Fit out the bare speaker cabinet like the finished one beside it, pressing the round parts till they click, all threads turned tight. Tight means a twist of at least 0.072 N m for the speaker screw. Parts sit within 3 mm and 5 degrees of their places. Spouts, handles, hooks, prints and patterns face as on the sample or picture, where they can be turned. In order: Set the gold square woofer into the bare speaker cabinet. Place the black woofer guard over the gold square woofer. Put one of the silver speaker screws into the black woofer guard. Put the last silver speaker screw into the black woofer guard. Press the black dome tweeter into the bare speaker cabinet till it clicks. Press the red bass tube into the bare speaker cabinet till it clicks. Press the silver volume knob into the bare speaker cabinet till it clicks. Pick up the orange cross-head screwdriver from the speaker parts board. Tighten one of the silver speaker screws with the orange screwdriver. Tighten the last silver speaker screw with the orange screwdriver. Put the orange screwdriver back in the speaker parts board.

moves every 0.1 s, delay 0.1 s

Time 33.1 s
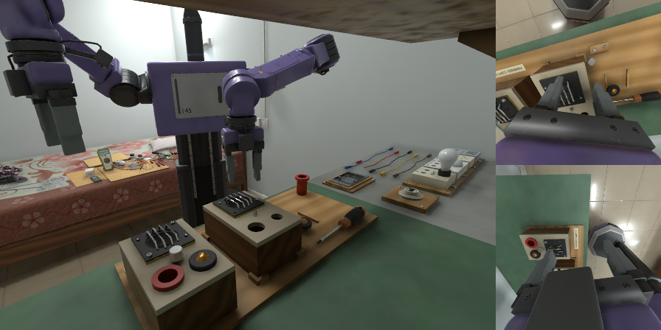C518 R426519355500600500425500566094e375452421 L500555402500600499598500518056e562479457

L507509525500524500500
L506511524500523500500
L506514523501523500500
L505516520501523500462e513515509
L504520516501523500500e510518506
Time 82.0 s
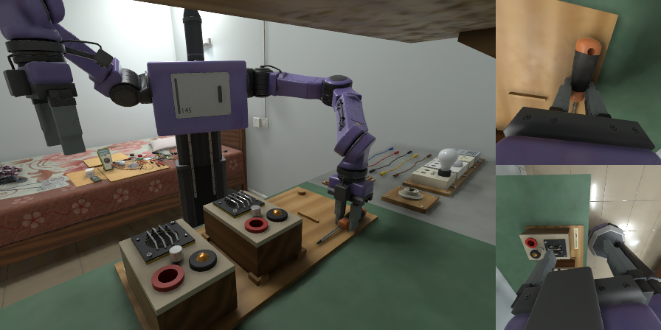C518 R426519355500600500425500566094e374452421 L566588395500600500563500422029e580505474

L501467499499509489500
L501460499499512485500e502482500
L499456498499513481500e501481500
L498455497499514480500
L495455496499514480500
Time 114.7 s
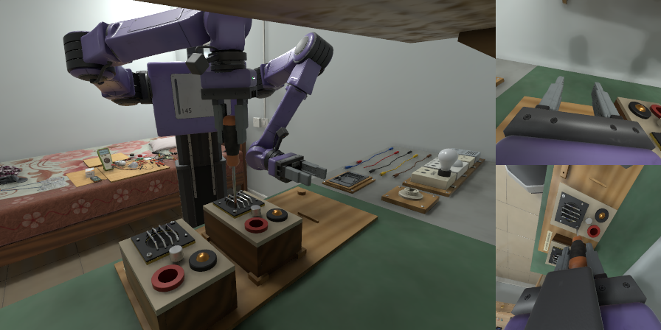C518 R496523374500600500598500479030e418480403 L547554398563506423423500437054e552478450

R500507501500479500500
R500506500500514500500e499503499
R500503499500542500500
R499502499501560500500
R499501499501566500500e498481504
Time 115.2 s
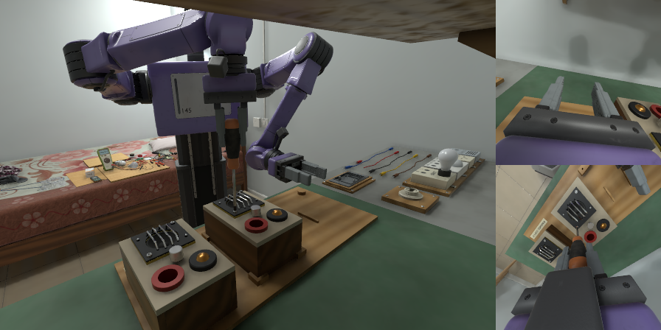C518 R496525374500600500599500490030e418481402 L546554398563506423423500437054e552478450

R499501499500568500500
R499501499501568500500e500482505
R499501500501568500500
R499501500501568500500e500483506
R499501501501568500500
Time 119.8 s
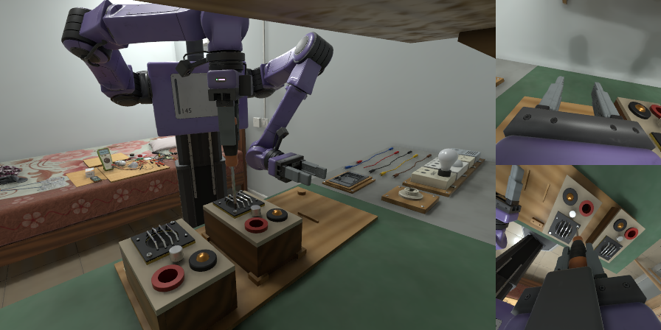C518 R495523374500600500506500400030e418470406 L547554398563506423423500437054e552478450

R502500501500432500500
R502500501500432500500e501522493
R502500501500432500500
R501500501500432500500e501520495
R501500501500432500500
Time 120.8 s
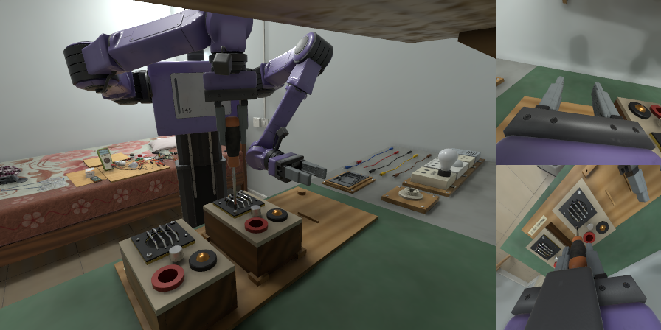C518 R496525374500600500599500516030e418484402 L547554398563506423423500437054e552477450

R499501499500558500500e498485503
R499501499500565500500
R499501499501566500500
R499501499501567500500e499481505
R499501500501567500500
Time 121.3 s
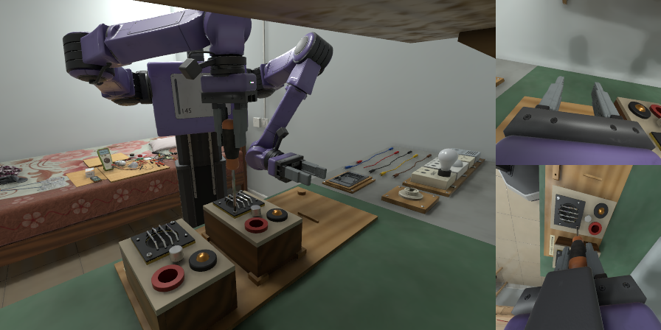C518 R495525374500600500578500438030e417477403 L546554399563506423423500437054e552478450

R499501500500567500500e499484505
R499501501500567500500
R499501501501567500500
R499501501501567500500e501482508
R499501501501566500500
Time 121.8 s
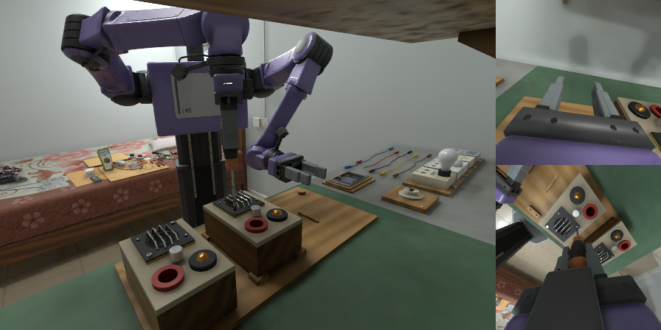C518 R495525374500600500492500400030e417469406 L546554399563506423423500437054e552478450

R499501501500566500500
R499501502500566500500e504482510
R500501502500567500500
R500501502501567500500
R500501502501567500500e508484512
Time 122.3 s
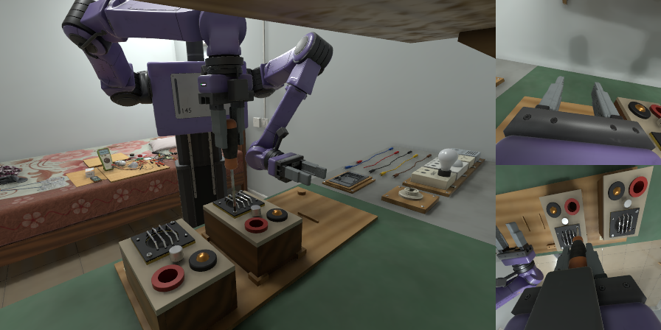C518 R494525375500600500413500451030e419461411 L546554399563506423423500437054e552478450

R501501502501566500500
R501501502500566500500
R501501502500566500500e511485515
R502501501500567500500
R502501501501563500500
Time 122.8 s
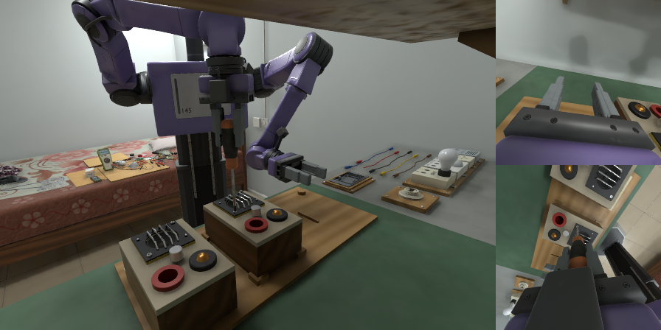C518 R495525375501600500406501535030e423455416 L547554399563506423423500437054e552478450

R501501500501545500500
R501501501500524500500
hold
hold
R500501500
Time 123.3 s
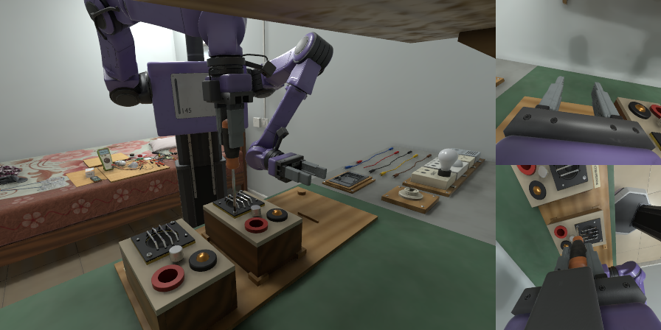C518 R495525375500600499443501582030e427451420 L547554399563506423423500437054e552478450

hold
R500499500
R500495500
R500493500501487500500e496503495
R499494500500466500500e491507489
R499497500500447500500e488512485
R498499499500436500500
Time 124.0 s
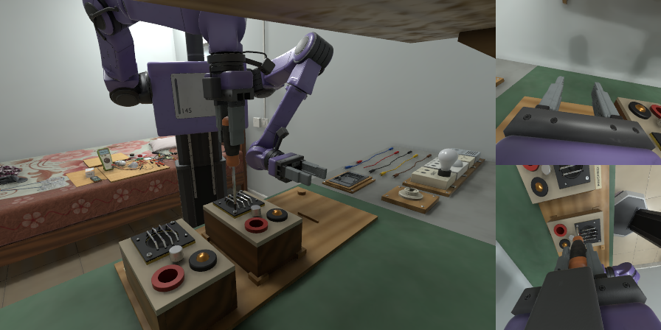C518 R495524375500600500427500568030e424453418 L547554399563506423423500437054e552478450

R498499499500432500500
R499499498500431500500e489517483
R499499499500431500500
R499500498500432500500
R499500498500432500500e492519486
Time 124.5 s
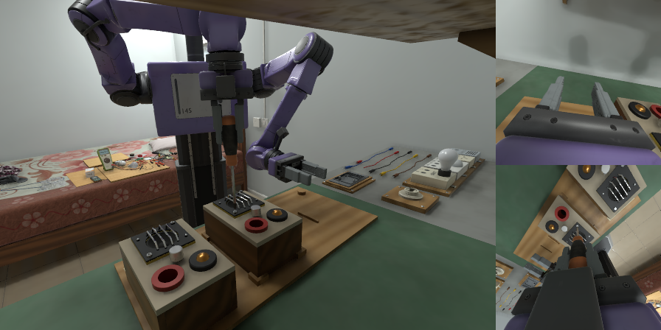C518 R495524375500600500401500486030e420458413 L547554398563506423423500437054e552477450

R500500498500432500500
R500500499500431500500
R501500499500431500500e497521489
R501500499500431500500
R501500499500432499500
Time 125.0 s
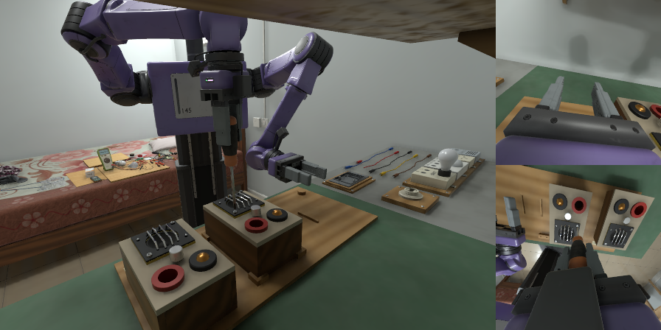C518 R495524374500600501468500405030e417468407 L547554398563506423423500437054e552478450

R501500499500432499500e498521491
R502500500499432499500
R501502500499443500500
R501505500499465500500
R500507500500484500500
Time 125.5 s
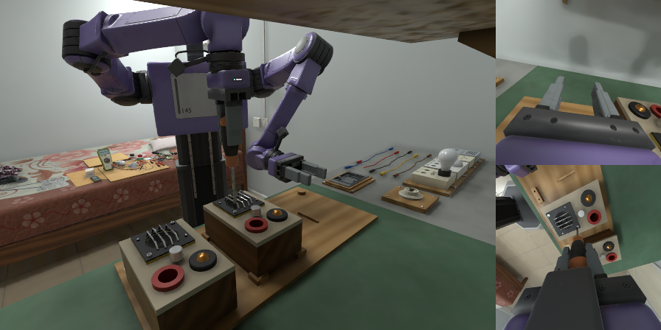C518 R495524374500600500552500415030e417475404 L547554398563506423423500437054e552477450

hold
hold
hold
R500501501500512500500e500500500
R500501501500531500500
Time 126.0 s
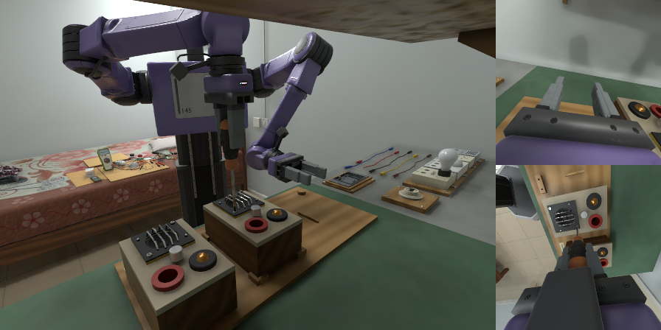C518 R495525374500600500563500423030e417476404 L546554399563506423423500437054e552478450

R499501501500550500500
R499501501501560500500e500484506
R499501501501563500500
R499501501501563500500e502483507
R499501501501563500500
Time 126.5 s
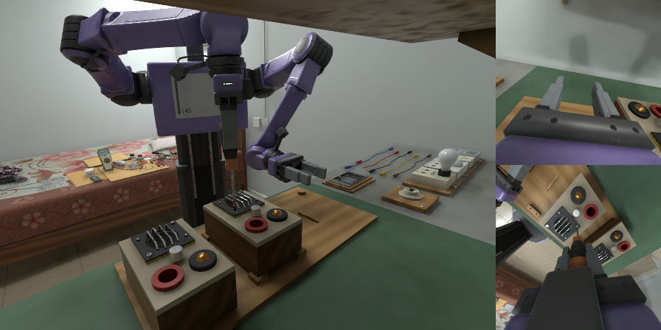C518 R495525374500600500504500400030e417471405 L546554399563506423423500437054e552478450

R500501502501563500500e503484508
R500501501501552500500
R500501501500533500500
hold
hold
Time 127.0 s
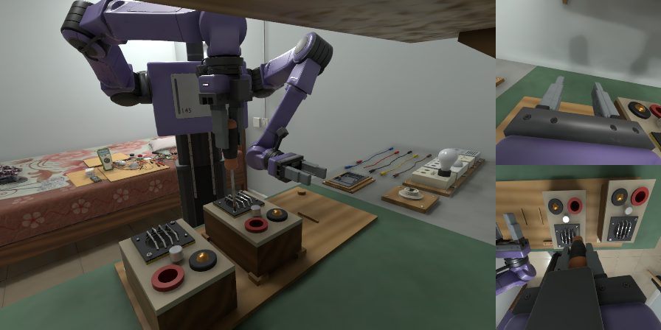C518 R494525374500600500431500428030e418464409 L547554399563506423423500437054e552478450

hold
hold
R500501500501520500500
R501501501501541500500e505491507
R501501502501557500500
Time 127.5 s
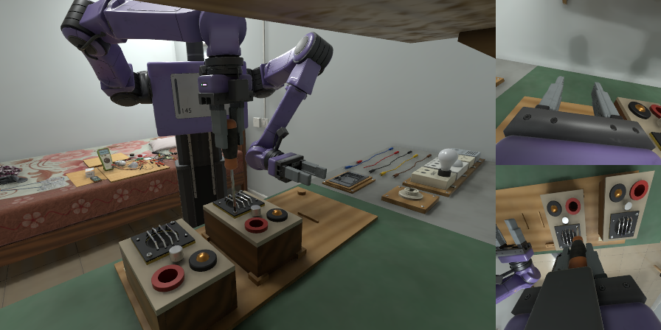C518 R494525374500600500425500434030e418463409 L547554399563506423423500437054e552478450

R501501502500562500500
R501501502501563500500e508485512
R501501501501563500500
R501501501501563500500
R501501501500560500500e511488513
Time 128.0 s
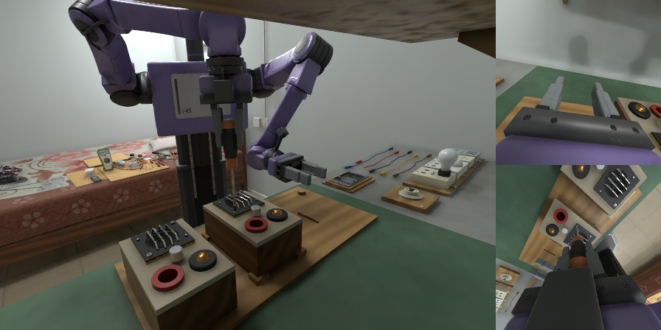C518 R495525375500600500403500524030e422456415 L547554399563506423423500437054e552478450

R501501501500543500500
hold
hold
hold
hold
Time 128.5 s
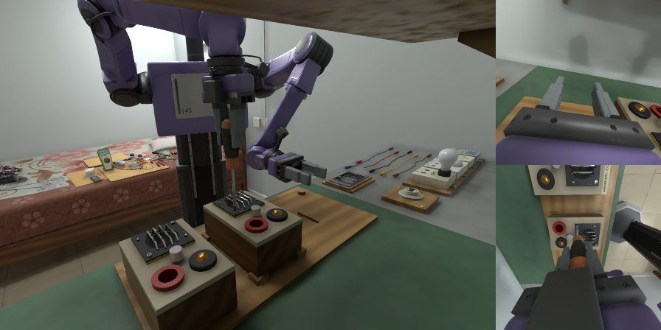C518 R495525375500600500424501565030e424454418 L547554399563506423423500437054e552478450

hold
R500497500
R500494500500496500500
R500493500500477500500
R500495500500456500500
R499498500500439500500e490514485
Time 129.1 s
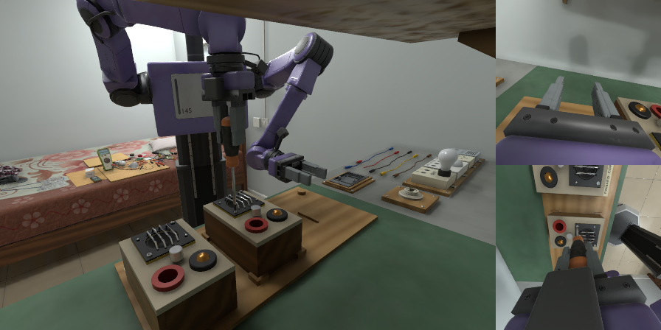C518 R495524375501600500412500548030e423454417 L547554398563506423423500437054e552478450

R498499499500433500500
R498499498500432500500e489518483
R499500498500432500500
R500500499500432500500e493520485
R500500499500432500500
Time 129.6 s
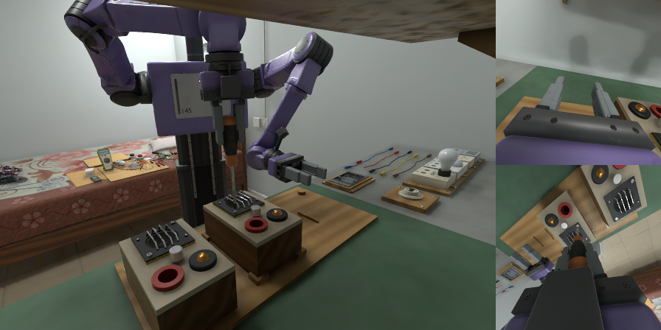C518 R495524375500600500411501454030e419461410 L547554398563506423423500437054e552477450

R500500498499431500500
R500500498499431500500e496520489
R500500499500431500500
R501499499500432500500e498522490
R501500499500432500500
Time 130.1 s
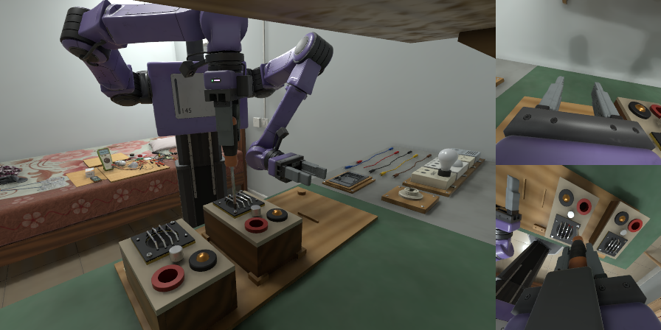C518 R495524374500600500492500400030e417470406 L547554398563506423423500437054e552478450

R501500499500432500500e500521492
R501500499500431500500
R501500500500435500500e501520494
R501503500500454499500
R501507501500475499500
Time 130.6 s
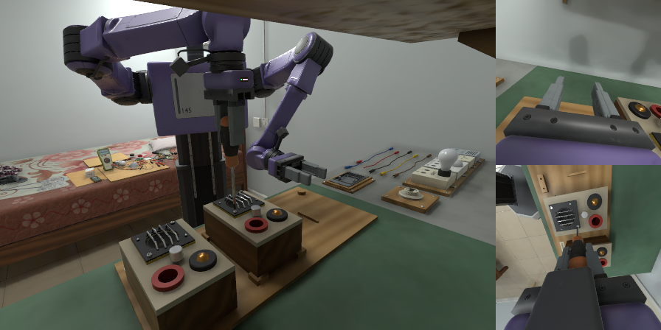C518 R495524374500600500571500430030e417476403 L547554398563506423423500437054e552477450

hold
R500504501
R500502501500500500500
R500501501500504500500
R500501500501521500500
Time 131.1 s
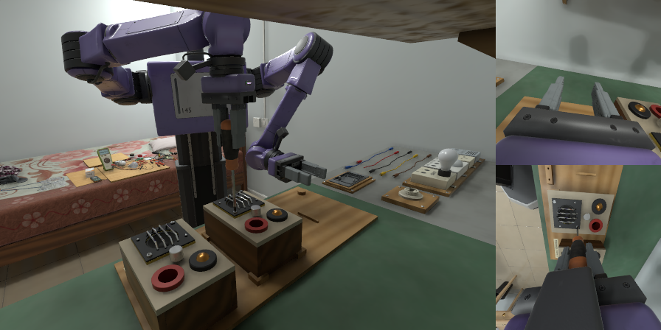C518 R495525374500600500580500440030e417479403 L547554399563506423423500437054e552478450

R500501500501541500500e500490503
R499501500501556500500
R499501501500562500500
R499501501500563500500e500483506
R499501501501563500500
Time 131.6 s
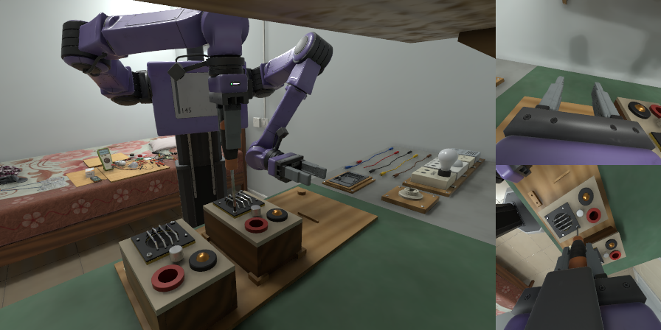C518 R495525374500600500529500404030e417474404 L546554399563506423423500437054e552478450

R499501501501564500500
R499501501501561500500e503484507
R500501501501544500500
R500501501500524500500
hold
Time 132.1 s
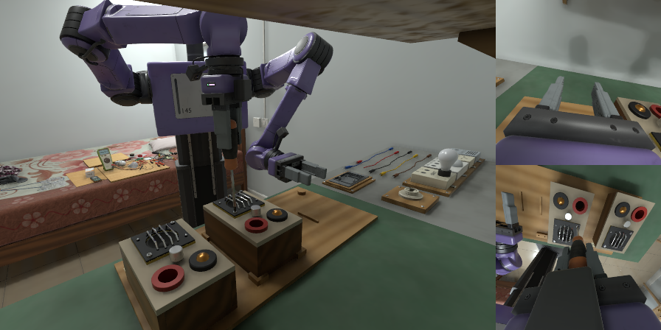C518 R494525374500600500450500413030e417467407 L547554399563506423423500437054e552478450

hold
R500501500501502500500
hold
hold
hold
R500501500501521500500
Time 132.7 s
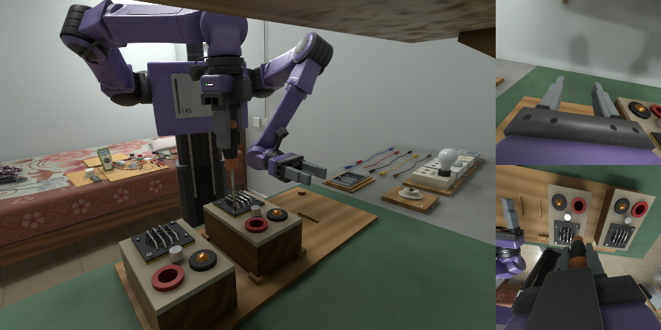C518 R494525374500600500448500414030e417467407 L547554398563506423423500437054e552478450

R500501501501540500500
R500501501501555500500e504486509
R500501502500557500500
R500501501500542500500
R500501500500524500500
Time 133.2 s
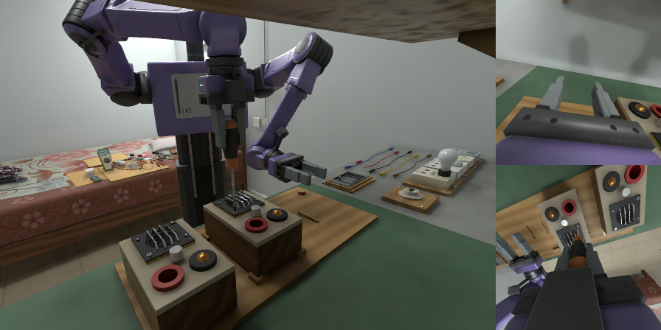C518 R495525375500600500408500461030e419461410 L547554399563506423423500437054e552478450

hold
hold
hold
R500501500500498500500
R500500500500494500500
R500498500500493500500
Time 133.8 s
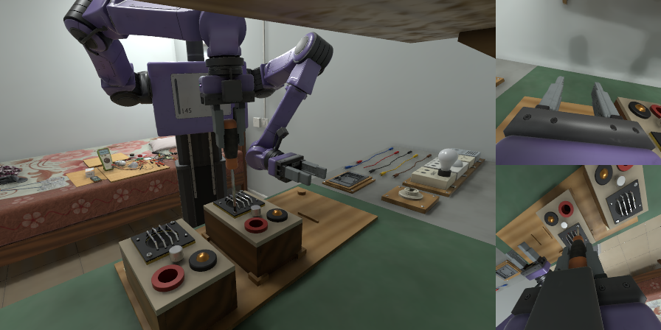C518 R495525375501600500406501466030e419461411 L547554399563506423423500437054e552478450

R500495500
R500492500
R500491500500496500500
R500493500499479500500e498506495
R500496499499460500500e496512492
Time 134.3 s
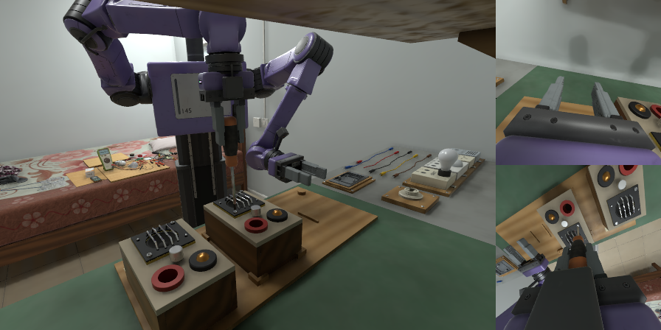C518 R495523375500600500409501459030e419461411 L547554398563506423423500437054e552478450

R499499499500446500500e495517489
R499500498500440500500
R499500499500439500500
R500500499500438500500e497518491
R500500499500438500500
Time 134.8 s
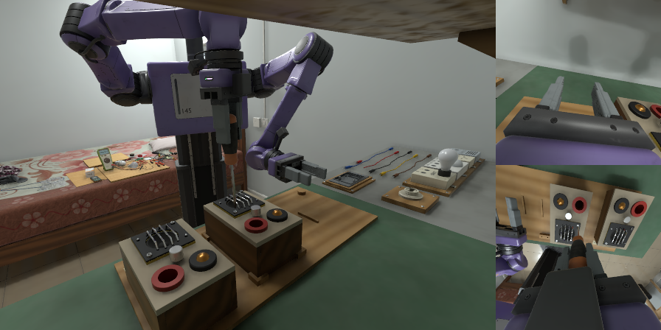C518 R494523375500600500457501410030e417466407 L547554398563506423423500437054e552478450

R501498500500441500500e499519492
R501492504499455500500
R501485511499470500500
R502482522499480500500
R503483532500483500500
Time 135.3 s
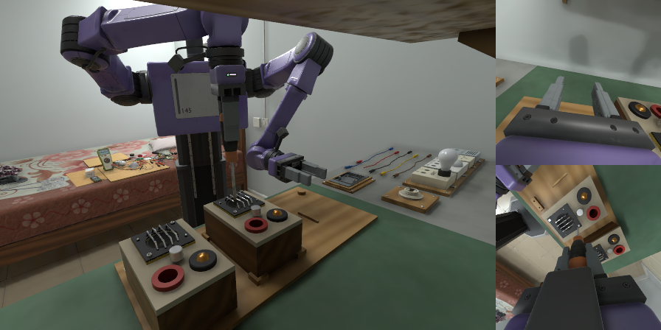C518 R495520376500600500532500405030e416471405 L547554398563506423423500437054e552478450

R503489538501483500500
R503494541501483500500e495497500
R503502541501483500500
R503508539500484500500
R503514531500485500500
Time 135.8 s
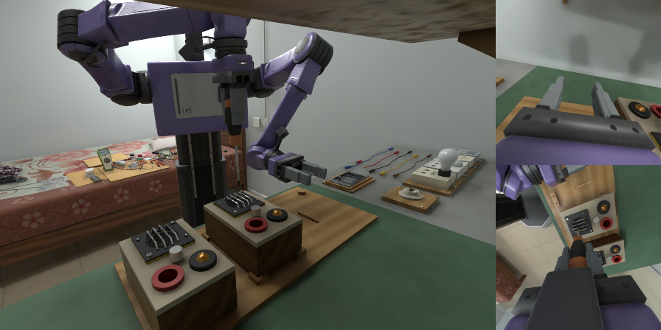C518 R497517392500600500555500417030e414469405 L547554398563506423423500437054e552478450

R502517522500488500500
R501517512500492500500
R500514505
R500511501
R500508500501504500500
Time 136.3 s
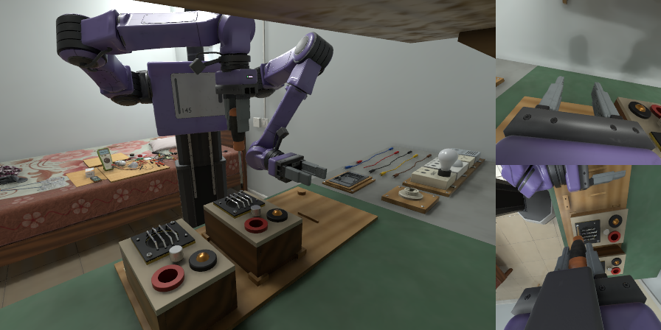C518 R498523399500600500566500425030e414471404 L547554398563506423423500437054e552478450

R500505501500522500500e500497501
R500503501500544499500e499488505
R500502502500560499500
R500502501501567499500e499476511
R500502501501569500500
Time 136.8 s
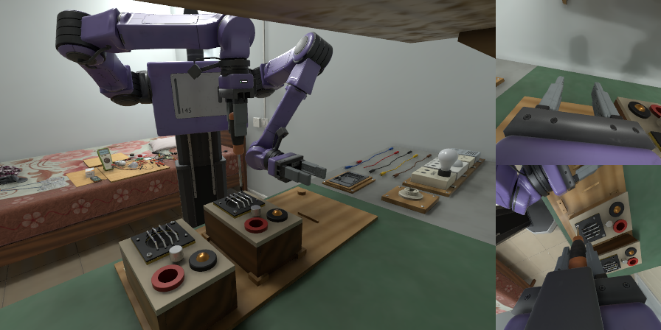C518 R497525400500600499523500403030e414466407 L546554399563506423423500437054e552478450

R501502501501569500500e502476513
R501502502501570500500
R501502502500570500500e505476517
R501502502500570500500
R501502502500569500500e508477520
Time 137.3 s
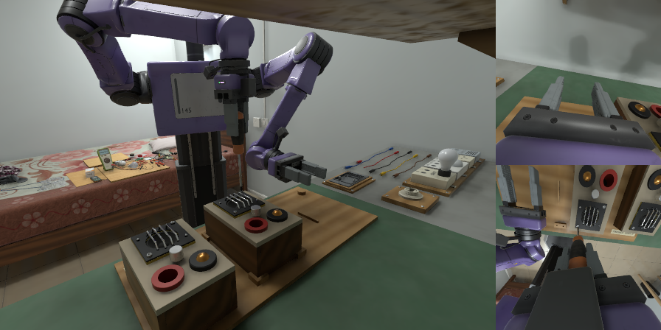C518 R497525400500600500438500422030e415457412 L546554399563506423423500437054e552478450

R501502501500569500500
R502502501500569500500e511479522
R502502501500570500500
R502502500500570500500
R501502500501570500500e515482526
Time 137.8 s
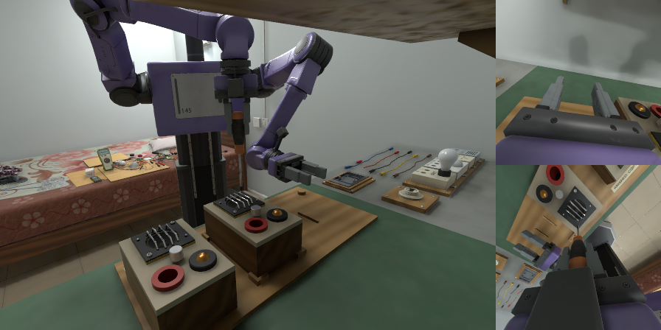C518 R498525401500600500402500520030e421446424 L546554399563506423423500437054e552478450

R501502500501569500500
R501502500500569501500e516487526
R501502500500565501500
R501502500500547501500
R500502500
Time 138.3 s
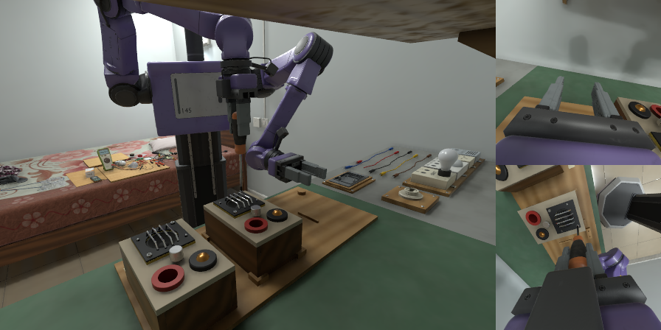C518 R499525400501600500462500592030e427440434 L547554398563506423423500437054e552478450

hold
R499502500501503500500
hold
hold
R500497500
